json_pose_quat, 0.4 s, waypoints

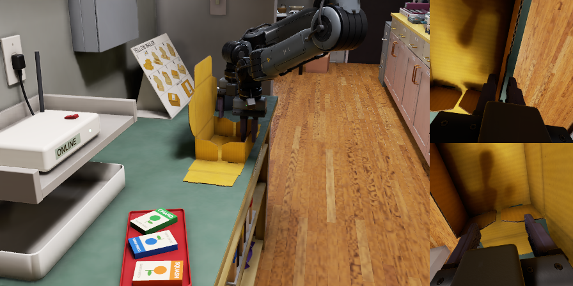R 316 -113 880, 1 0 -100, 100 -9 1, 75. L 241 42 864, 0 -1 -100, -100 2 0, 21. Base. Camera 62 1352 1350, 20 -91 -36, -98 -21 0
{"right": {"position": [0.316, -0.113, 0.880], "rotation": [0.002, 0.738, 0.675, 0.005], "gripper": 0.075}, "left": {"position": [0.241, 0.042, 0.864], "rotation": [0.002, 0.699, -0.715, 0.005], "gripper": 0.021}, "base": [0.000, 0.000, 0.000]}

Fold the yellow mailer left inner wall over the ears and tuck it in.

{"right": {"position": [0.308, -0.115, 0.870], "rotation": [0.000, 0.737, 0.676, -0.001], "gripper": 0.076}, "left": {"position": [0.240, 0.044, 0.866], "rotation": [0.004, 0.700, -0.714, 0.002], "gripper": 0.022}}
